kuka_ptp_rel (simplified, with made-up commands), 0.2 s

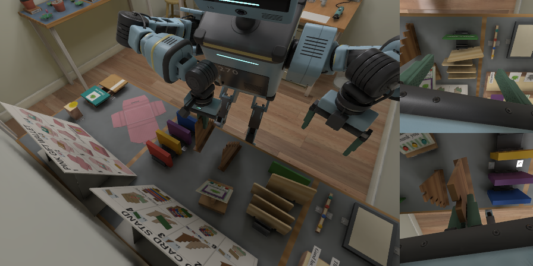R joints 145 14 -102 97 -66 82 78, 457 -10 204, 0 0 -100, 0 -100 0, 5. L joints -8 120 61 105 119 -101 19, 439 349 312, 0 -1 -100, 37 93 -1, 110. Torso joints 373. Base. Camera 890 211 785, -54 -29 -79, -44 90 -3

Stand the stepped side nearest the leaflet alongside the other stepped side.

R: PTP_REL {A1 -0.41, A2 -2.54, A3 -2.57, A4 3.73, A5 -1.18, A6 -5.03, A7 10.87}
R: GRIP(0.0)
L: PTP_REL {A1 -0.07, A2 0.06, A3 -0.02, A4 -0.01, A5 -0.01, A6 0.06, A7 0.01}
